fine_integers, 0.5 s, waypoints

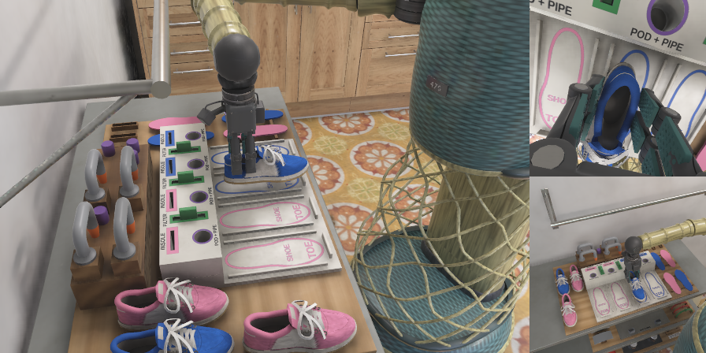R 625 -105 108, 0 1 -100, -33 -95 -1, 43. Base. Camera 971 645 721, -37 -69 -63, -88 47 0
62546,-10467,10815,-30874,5157,91,4287,0,0,0

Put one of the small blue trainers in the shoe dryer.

59993,-21541,9984,-30922,5166,268,3831,-8,0,-2
